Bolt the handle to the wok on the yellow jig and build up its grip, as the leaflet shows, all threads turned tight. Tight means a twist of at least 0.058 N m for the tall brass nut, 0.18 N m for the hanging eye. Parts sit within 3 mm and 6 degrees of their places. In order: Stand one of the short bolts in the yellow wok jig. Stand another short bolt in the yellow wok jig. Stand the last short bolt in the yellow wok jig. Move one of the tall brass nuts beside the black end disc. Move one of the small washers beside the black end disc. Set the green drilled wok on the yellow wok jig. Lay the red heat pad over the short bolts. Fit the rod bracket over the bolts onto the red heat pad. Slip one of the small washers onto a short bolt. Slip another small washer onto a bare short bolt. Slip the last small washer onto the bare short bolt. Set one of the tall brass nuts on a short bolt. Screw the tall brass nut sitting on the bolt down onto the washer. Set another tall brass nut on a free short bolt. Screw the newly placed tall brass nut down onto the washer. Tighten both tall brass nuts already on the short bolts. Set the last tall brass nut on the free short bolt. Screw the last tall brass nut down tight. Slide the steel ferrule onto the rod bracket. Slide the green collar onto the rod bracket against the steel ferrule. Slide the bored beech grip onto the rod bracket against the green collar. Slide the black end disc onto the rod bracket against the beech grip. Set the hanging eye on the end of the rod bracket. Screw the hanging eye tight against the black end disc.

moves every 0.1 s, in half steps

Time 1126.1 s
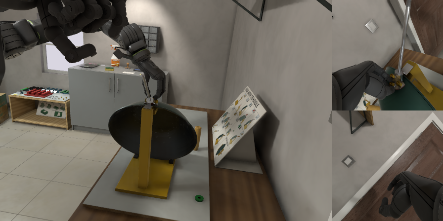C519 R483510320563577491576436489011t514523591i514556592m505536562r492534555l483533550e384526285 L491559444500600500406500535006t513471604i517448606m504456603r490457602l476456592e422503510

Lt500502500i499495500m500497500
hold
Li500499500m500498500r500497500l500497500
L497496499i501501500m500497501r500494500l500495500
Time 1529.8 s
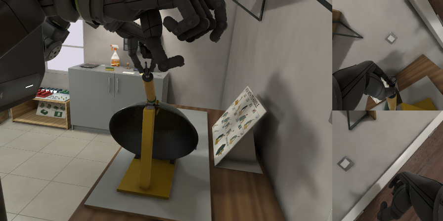C519 R509510327563577491576436489023t513515591i514564591m505536562r491533556l482533550e417539297 L488529404517597518402518493004t513473605i513450606m506463556r492465550l482466546e439463464

hold
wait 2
L498498504497502499500
L497498507496502498500
L497500509493502497500
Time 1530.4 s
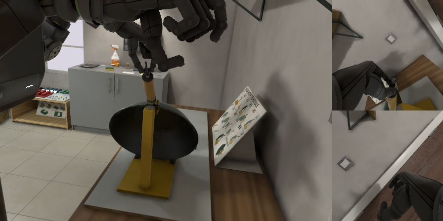C519 R509510327563577491576436489023t513515591i514564591m505536562r491533556l482533550e417539297 L488529404517597517402519494004t513473605i513450606m506463556r492465550l482466546e439463465

L497500509493502497500
L497500509492504498500
L497498509491504497500
L497498509491504497500
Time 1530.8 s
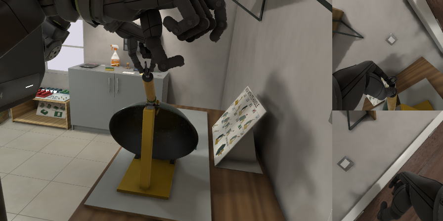C519 R509510327563577491576436489023t513515591i514564591m505536562r491533556l482533550e417539297 L488529405519597513402520495004t513473605i513450606m506463556r492465550l482466546e439463468

L496500508493504497500
hold
L498500504
L498498504
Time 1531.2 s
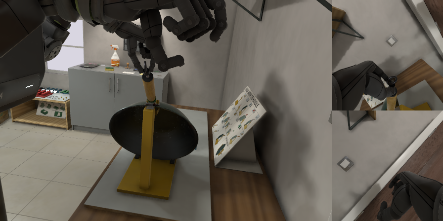C519 R509510327563577491576436489023t513515591i514564591m505536562r491533556l482533550e417539297 L488529406520597509402521496004t513473605i513450606m506463556r492465550l482466546e439463470

hold
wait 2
L499498503500498500500
L501500502503498501500
L499502503
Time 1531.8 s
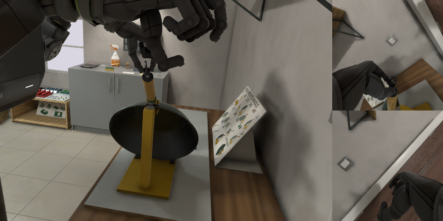C519 R509510327563577491576436489023t513515591i514564591m505536562r491533556l482533550e417539297 L488529406520597510402521495004t513473605i513450606m506463556r492465550l482466546e439463470

L499504506503500501500
L498506508
L501506512
L499508513
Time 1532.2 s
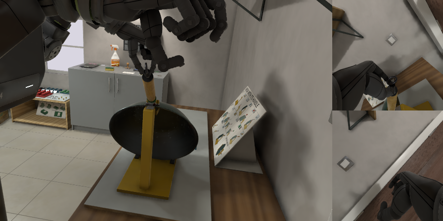C519 R509510327563577491576436489023t513515591i514564591m505536562r491533556l482533550e417539297 L488530407520597511402521496004t513473605i513450606m506463556r492465550l482466546e440463470

L498506511
L498504508
hold
L498498501t500494498m500500501r500500501
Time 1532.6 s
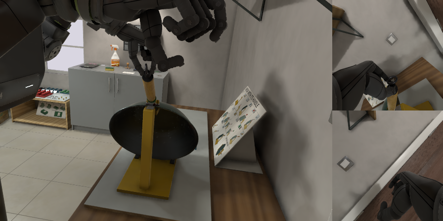C519 R509510327563577491576436489023t513515591i514564591m505536562r491533556l482533550e417539297 L488531408520597511402521496004t513473604i513450606m506463556r492465550l482466546e440464471

Li501506498
hold
Lt500495499
Li501505498m500500499r500500499
hold
L498500504501502502500
L499498503502512511500
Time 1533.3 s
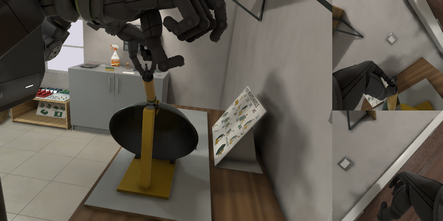C519 R509510327563577491576436489023t513515591i514564591m505536562r491533556l482533550e417539297 L488531408520597511402520496004t513473605i513450605m506463556r492465550l482466546e440464471

L502498503502520521500
L505498504502526528500
L505500504503530529500
L504500502504530531500
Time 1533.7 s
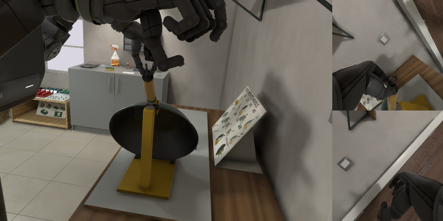C519 R509510327563577491576436489023t513515591i514564591m505536562r491533556l482533550e417539297 L489531408510599511401509507004t513473605i513451605m506463556r492465550l482466546e443467476

L503500501504530531500
L503500501501530531500i501504499
L503500501501530531500
L503500501503530529500
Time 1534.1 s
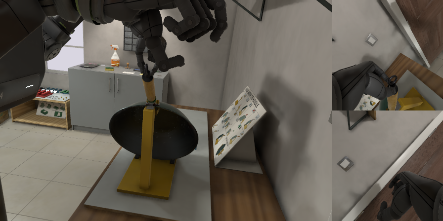C519 R509510327563577491576436489023t513515591i514564591m505536562r491533556l482533550e417539297 L489531408492599513404488526004t514473605i513450605m506463556r492465550l482466546e448472481

L503500501503530529500
L502502499503530529500m500500501r500500501e525528498
L502502499504530531500e519520489
L502502499504530531500e517514482
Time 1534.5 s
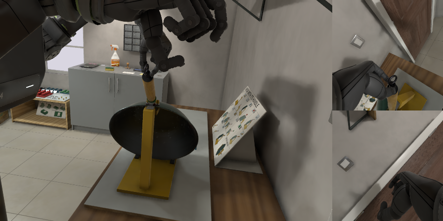C519 R509510327563577491576436489023t513515591i514564591m505536562r491533556l482533550e417539297 L490531408479596517412474540004t514473605i514450605m506463557r492465550l482466546e453477481

L502502499503530529500t500494498i501506498e514512478
L500502500503530529500m500500499r500500499e514512474
L500502500503530529500e515512468
L500502500503530529500t500493498i501506498l500500499e516512463
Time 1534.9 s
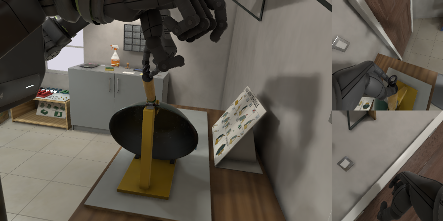C519 R509510327563577491576436489023t513515591i514564591m505536562r491533556l482533550e417539297 L490531407464590525429456555003t514473604i514450605m506463556r492465550l482466546e455478477

L501502497503530529500m500500499e517516460
L499504498504530531500t499495499i500504499e514512452
L499502498503526527500e501498444
L498500501502518518500t500494499i501505499m500500501
